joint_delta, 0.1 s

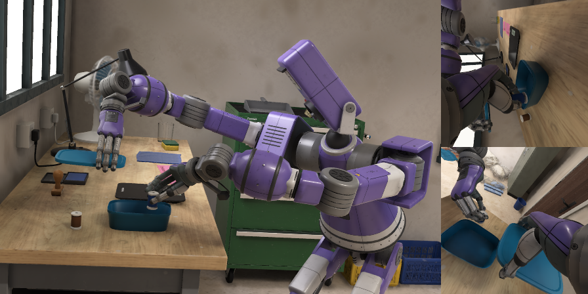R joints -26 124 75 51 124 -80 -51, 621 -416 171, 3 -2 -100, 70 71 0, 96, tips 16 -11 122, 22 113 120, 2 114 123, -15 117 118. L joints 123 -5 -77 59 111 -46 -101, 587 -282 98, 55 -56 -62, 71 70 0, 10, tips 16 -33 124, 22 -58 125, 4 -57 125, -12 -54 122. Torso joints 239. Camera 1571 650 516, -79 -59 -19, -61 79 9

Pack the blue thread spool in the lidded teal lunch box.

R500500500500500500500499t498549500i499482505m501479503r502483506 L535453428512401609694490t501481494i499512495m500505498r500501500
